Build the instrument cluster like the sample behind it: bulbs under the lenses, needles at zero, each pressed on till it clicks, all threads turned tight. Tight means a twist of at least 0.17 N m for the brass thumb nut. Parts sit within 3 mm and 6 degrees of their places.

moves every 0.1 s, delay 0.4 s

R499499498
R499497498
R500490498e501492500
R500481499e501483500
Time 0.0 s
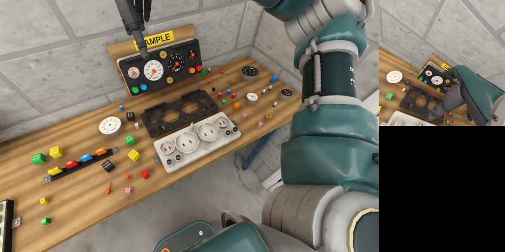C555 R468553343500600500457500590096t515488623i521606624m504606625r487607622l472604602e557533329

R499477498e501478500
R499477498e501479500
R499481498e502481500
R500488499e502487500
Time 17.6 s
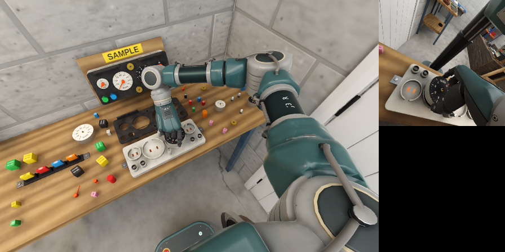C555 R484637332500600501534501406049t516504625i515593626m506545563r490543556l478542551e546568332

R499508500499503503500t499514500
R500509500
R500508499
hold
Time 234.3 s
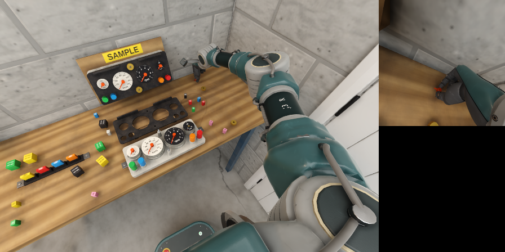C555 R506647426500600500474500597001t515536625i516559626m506544572r490540563l479539557e547569332

R495469458500487500500
R494475452500485500500
R493483449499484500500
R492490448499483500500e529492485
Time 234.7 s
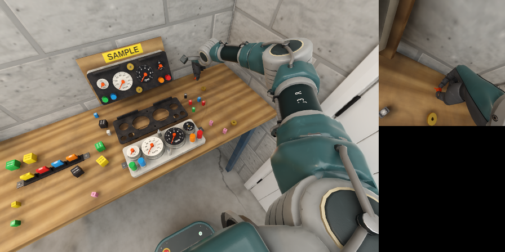C555 R505637417500600500465499594001t515536625i516559626m506544569r490541561l479540556e559558330

R492495446499483500500e525494486
R492498445499482500500e526498484
R492499445500482500500e524501484
R492500445500482500500e521500485
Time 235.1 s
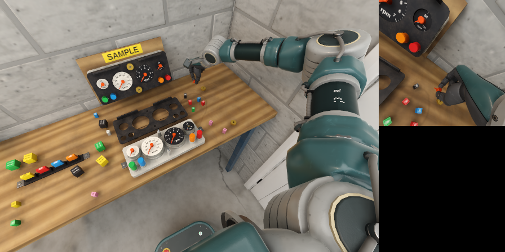C555 R502629397500600501444499583001t515536625i516559626m506544569r490541561l479540555e575552324

R493502445499482500500e517502487
R492503446499482500500e515502488
R492506447499483500500
R494508453499485500500
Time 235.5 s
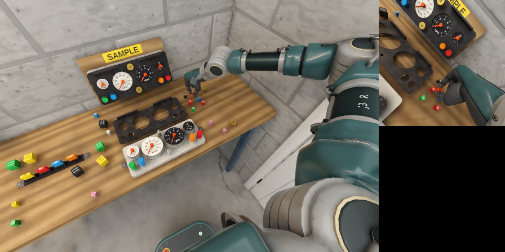C555 R499628373500600502424499566001t515536625i516559626m506544569r490541561l479540556e585551317

R495508461500487500500
R496507474500492500500
R498505486499496500500
R499503494
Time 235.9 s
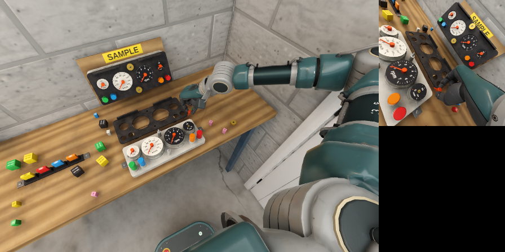C555 R497631352500600501411499545001t515536625i516559626m506544569r490541561l479540556e591553312

hold
hold
R499499499
hold
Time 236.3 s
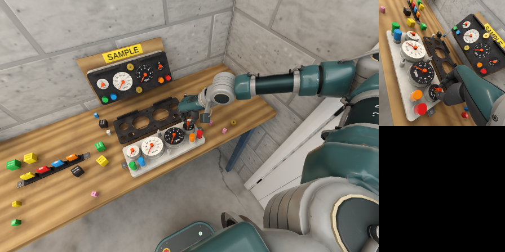C555 R496633345499600501407499537001t515536625i516559626m506544569r490541561l479540556e592554312

hold
hold
R499500500
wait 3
R500501498501499500500
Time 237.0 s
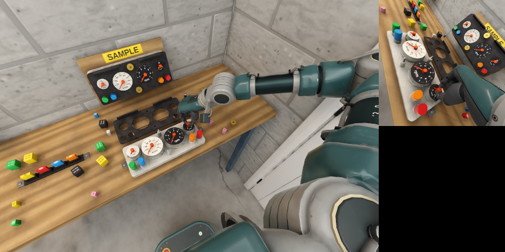C555 R496633345499600500407499537001t515536625i516559626m506544569r490541561l479540556e592554312

R500502498501498500500
R500504498500498500500
R500506499500498500500
R500505499
R500503498
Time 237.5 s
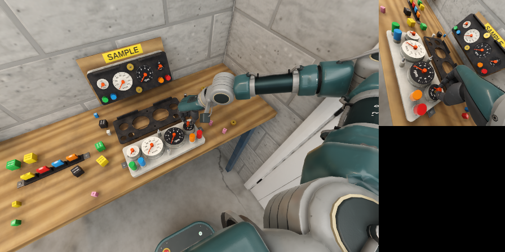C555 R496634345499600501407499536001t515536625i516559626m506544569r490541561l479540556e592554312

hold
hold
hold
Rt500502499i500498499
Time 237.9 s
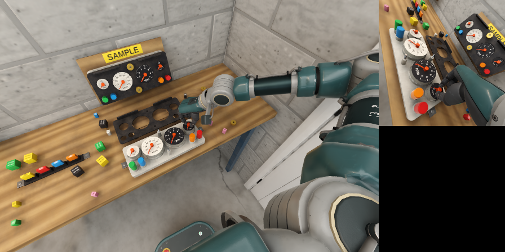C555 R496636345499600501406499534001t515536625i516559626m506544569r490541561l479540556e591555312

Rt500501500i500499500
Rt500499500i500501500
Rt500498500i500502500
Rt500498500i500502500
Rt500497500i499503500
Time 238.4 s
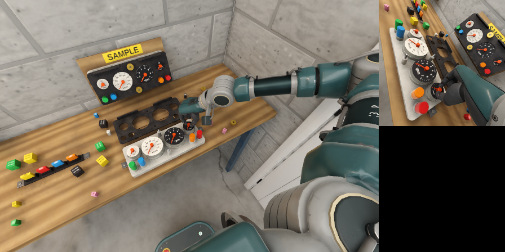C555 R496636345499600501406499534001t515535625i516559625m506544569r490541561l479540556e591555312

Rt500494500i499505500m500500502r500500502l500500501
Rl500500502
Rm500500502
Rm500500502r500500502l500500502
Rm500500502
Rm500500502r500500502
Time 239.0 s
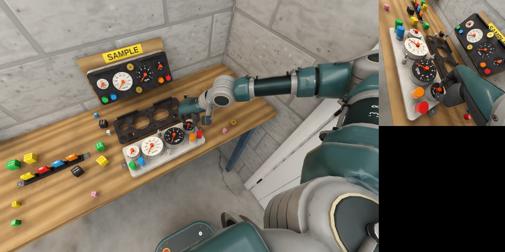C555 R496636345499600501406499534009t515530625i515564626m506544570r490541562l479540556e591555312

Rl500499501
Rr500499501
Rm500500501
Rr500499501
Rl501500500
R499497499
R500492498
R504489496
R509490495
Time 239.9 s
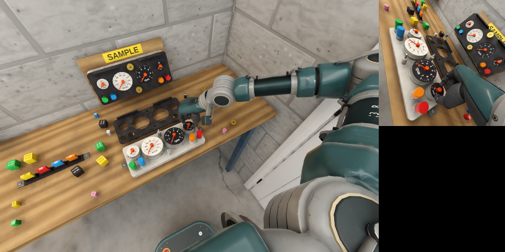C555 R496636345499600501406499534012t515528625i515566626m507544574r490540566l478539559e591555312

R510495494
R507499496
R503502497
R500503498
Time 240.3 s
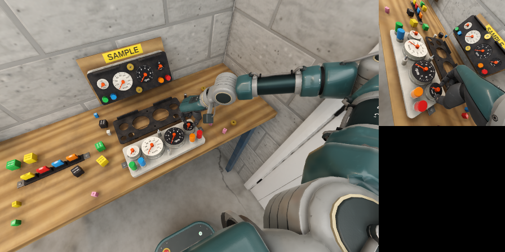C555 R498632344499600501406499534012t515528625i515566626m507544574r490540566l479539559e594554310

R500504499
R502506499
R504509499
R505512500499500499500
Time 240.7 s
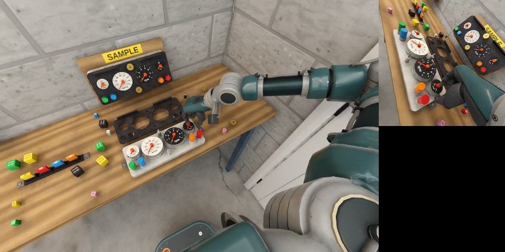C555 R500633344499600501406499534012t515528625i515566626m507544574r490540566l479539559e595554308

R506514500
R507517500
R507517500
R507517500i499501501
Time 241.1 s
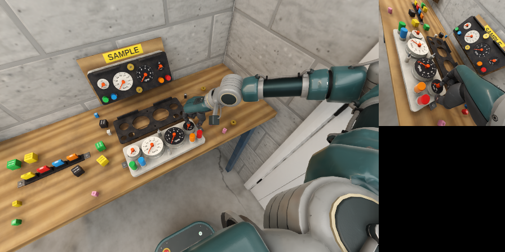C555 R501634345497600502406497534012t515527625i515565625m507544574r490540566l479539559e596555309

hold
hold
R504513499i499501501
R502508499
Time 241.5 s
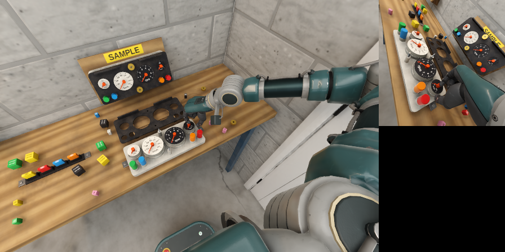C555 R501634345496600502406495534012t515527625i515566625m507544574r490540566l479539559e597555309

R500503499e496496505
R498500499
R498499498
hold
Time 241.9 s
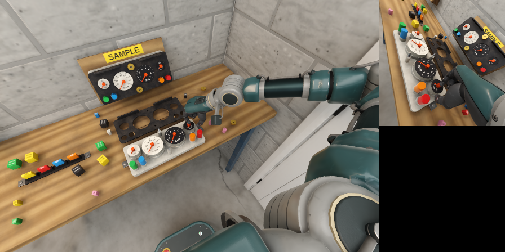C555 R501633345496600501406496534013t515527625i515567625m507544574r490540566l479539559e596555308

hold
hold
Rt500496501i501506501m499499504
Rt500484502i500519502m499501520
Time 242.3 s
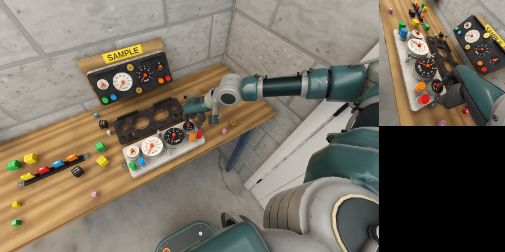C555 R501634344499600500406499534012t515527625i515566626m507544574r490540566l479539559e595555308

Rt500471500i505531500m497528543
R499500499t500467497i505529497m498555543
Rt500476496i506520496m501552525
Ri505510498m503535506
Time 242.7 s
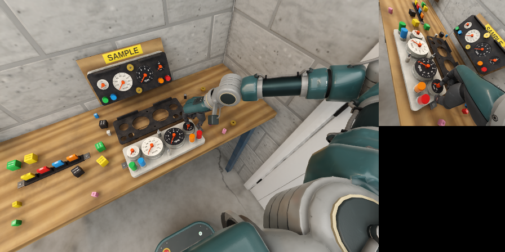C555 R500634344499600500406499534022t515522626i515574627m506543582r490540566l479539559e595554308

Rm502515500
hold
hold
R497497499500499500500t500512502i500492501m500495500
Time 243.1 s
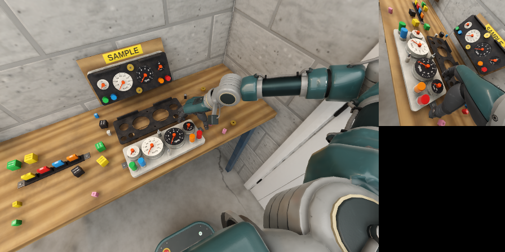C555 R500634344499600500406499534096t515489623i522605624m506600626r490540566l479539559e595554308

R493495501500497500500t500517502i500486501m500489500
R484493504500492500500t500516501i500486500m500488500
R475492507500487500500t500512500i500488500m500488500
R468494510501483499500t500512500i500488500m500488500
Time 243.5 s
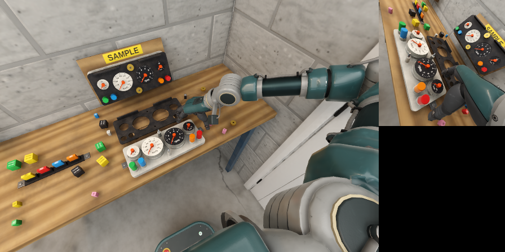C555 R500633344499600500406499534096t515491623i524603625m506605625r490540566l479539559e595554309

R463496512501481500500t500508500i500487500m500488500
R461497512500480500500t500506500i500495500m500488500
R462498512500479500500t500503500i500496500m500495500
R462500511500479500500t500503500m500496500e457509522
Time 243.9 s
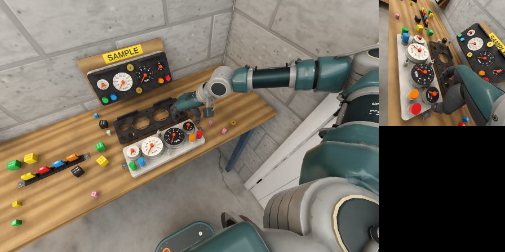C555 R490631347500600501401500516061t515510624i524585625m506588625r490540566l479539559e586553316

R462502511500480501500t501509499i500493500m500495499r500500499e456511519
R461507512501480501500t500501500i500499500m500498500r499500500e452516517
R463512511501480500500
R468517509500482500500
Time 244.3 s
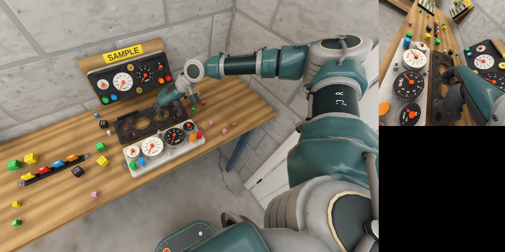C555 R474630353500600500401500486046t515516624i524577625m506578625r490540566l479539559e569556327

R475519507500486500500
R485517504501492500500
R493510502501497501500
R499504500
